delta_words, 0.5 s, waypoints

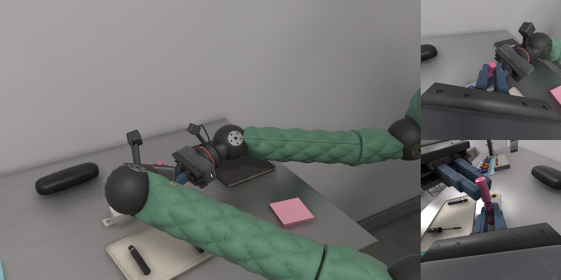R -117 598 812, -79 26 -56, -58 0 82, 14. L -116 542 805, 13 41 90, 99 0 -14, 14. Camera 649, 0 50 87, 100 0 0

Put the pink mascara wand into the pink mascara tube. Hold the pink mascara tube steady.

R right 0 tipaway 0 close 4 L left 1 down 7 tipaway 0 close 4
